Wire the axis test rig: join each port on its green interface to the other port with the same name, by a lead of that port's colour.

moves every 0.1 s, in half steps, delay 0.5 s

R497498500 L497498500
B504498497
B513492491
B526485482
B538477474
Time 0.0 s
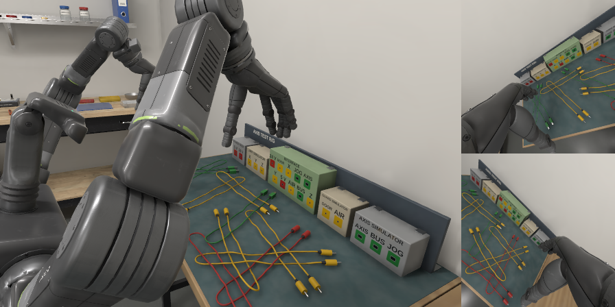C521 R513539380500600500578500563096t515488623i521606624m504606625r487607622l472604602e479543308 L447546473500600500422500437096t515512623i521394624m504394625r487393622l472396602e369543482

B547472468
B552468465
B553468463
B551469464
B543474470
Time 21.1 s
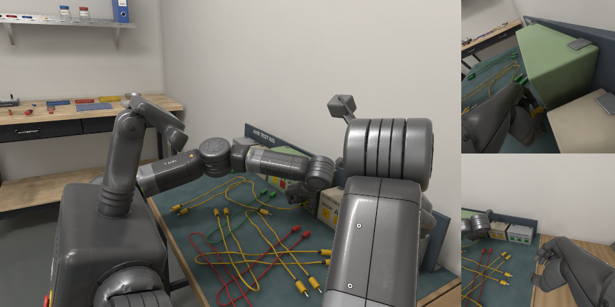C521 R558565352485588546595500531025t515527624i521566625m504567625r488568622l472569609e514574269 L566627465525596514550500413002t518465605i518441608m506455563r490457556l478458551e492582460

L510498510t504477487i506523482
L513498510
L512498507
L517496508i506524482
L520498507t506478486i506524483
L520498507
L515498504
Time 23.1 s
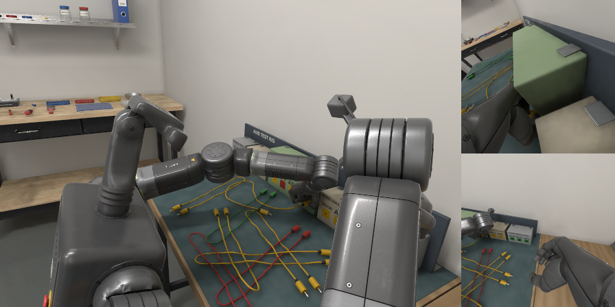C521 R558565352485588546595500531025t515527624i521566625m504567625r488568622l472569609e514574269 L569627468524596515552500414000t515463605i518441608m506455563r490457556l478458551e494584455

L496496499t501505501i500496499m500500502r500501501l500501501
L488484496t502505501m500501506r500501502l500500503
L480470493t502503500i500498500r500502506l500501504
L464460485t501504500i499498500m500500506r500501504l501502506
L453460479t501503500m500500506r500502506e476460527
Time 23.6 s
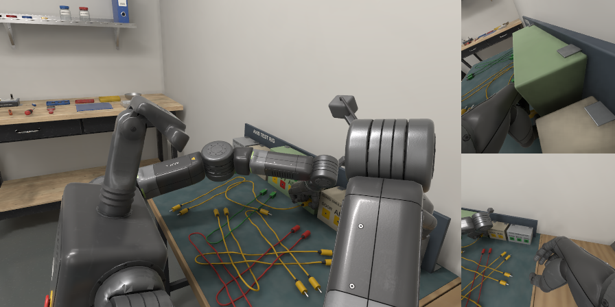C521 R558566352485588546595500531025t515527624i521566625m504567625r488568622l472569609e514574268 L569627468524596515551500414004t514465605i518438609m506455563r490457556l478458551e494583456

L448468475r500501505l500500502e473454525
L453476479r500501503l500500502e479456514
L470486487m500500501r500500502e488474506
L486494495l501501502
hold
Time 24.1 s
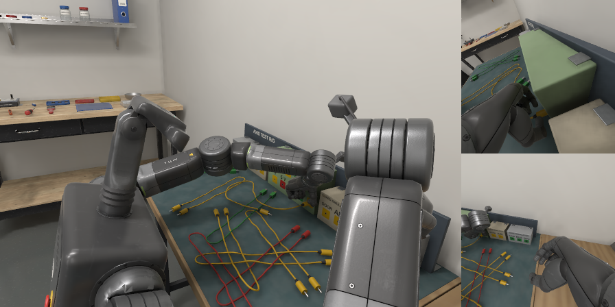C521 R558565353485588546595500531025t515527624i521566625m504567625r488568622l472569609e514574268 L566622466524596515551500414011t516471606i518434608m506456569r490459561l478459555e492580459

hold
hold
hold
hold
hold
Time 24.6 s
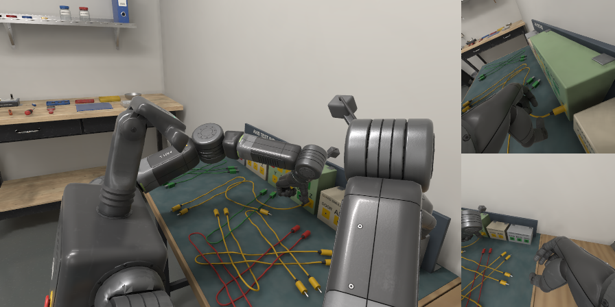C521 R558566353485588546595500531025t515527624i521566625m504567625r488568622l472569609e514574269 L558618462525596515551500414014t517473606i517433608m506456574r490460566l479461559e487572463

L478490493e491482505
L457482484500504500500e475462513
L436478488500524497500e444436540
L426488501500548497500e419442572
L428496515501564496500e410468594
L437504522501570496500
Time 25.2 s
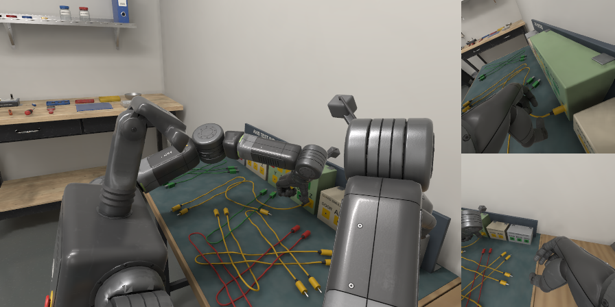C521 R558565353485588546595500531025t515527624i521566625m504567625r488568622l472569609e514574269 L558618462524596515551500414014t517473606i517433608m506456574r490460566l479461560e487572463

L449510527499570494500
L454510527499572494500
L454514527499572494500e394526585
L454516527499572494500
L451522528498570496500
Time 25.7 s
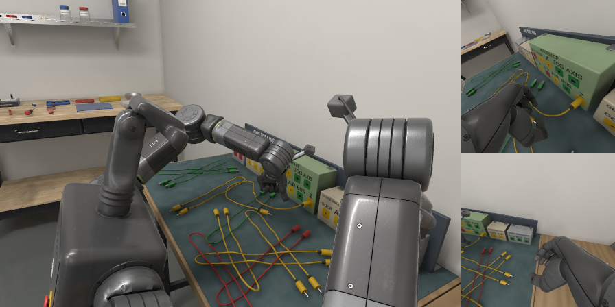C521 R558565352485588546595500531025t515527624i521566625m504567625r488568622l472569609e514574268 L544615461530595508527500404014t517473606i517433608m506456574r490460566l479461560e473561476

L452526529498566496500
L456526527498550496500
L463520522497532498500
L476512512498516499500
hold
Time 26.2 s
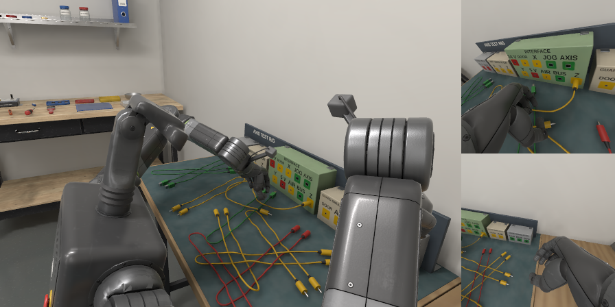C521 R558565353485588546595500531025t515527624i521566625m504567625r488568622l472569609e514574268 L534618466533594489468500405014t517473606i517433608m506456574r490460566l479461560e448566498

hold
hold
hold
hold
hold
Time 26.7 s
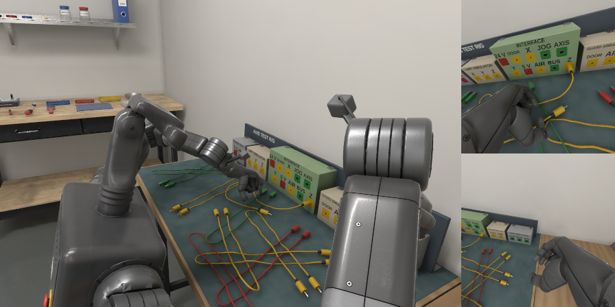C521 R558565353485588546595500531025t515527624i521566625m504567625r488568622l472569609e514574268 L524624472529592475435500424014t517473606i517433608m506456574r490460566l479461560e427578508

L515506487500492500500
L532516472500484500500e563482483
L542528465502480501500e584480476
L538536467502480501500e580488475
L524536478500486500500e555500484
L511534489
L505520504
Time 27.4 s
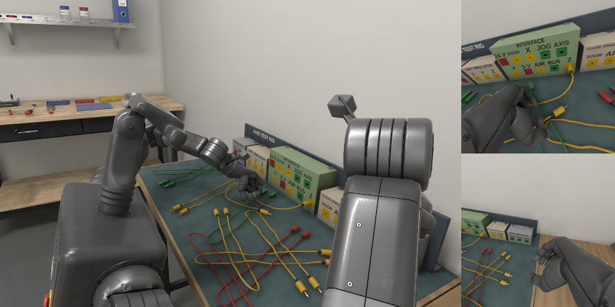C521 R558565353485588546595500531025t515527624i521566625m504567625r488568622l472569609e514574268 L525624471529592476436500423014t517473606i517433608m506456574r490460566l479461560e429577508

L504514511
L503508510
hold
L499508504
Li500503500
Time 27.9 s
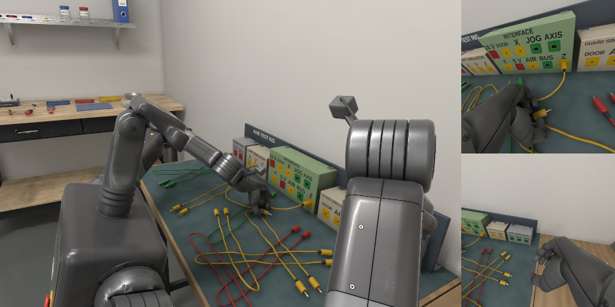C521 R559566352485588546595500531025t515527624i521566625m504567625r488568622l472569609e514574268 L533632465531593480447500415014t517473606i517433608m506456574r490460566l479461560e444576504

L499506504i501505500
Li501505500
Li501506500
Li500506500
Li500506500
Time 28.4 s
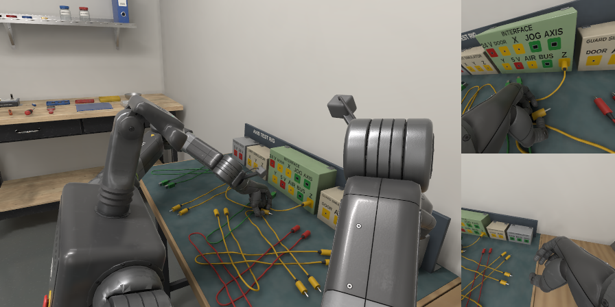C521 R558565352485588546595500531025t515527624i521566625m504567625r488568622l472569609e514574268 L534634465532593480447500415014t518474606i517433608m506456574r490460566l479461560e445577504

Li501506499
Li501506499
Li501505499
Lt499497500i500502499
Lt500491497i501507495m500500498r500500498l500500498
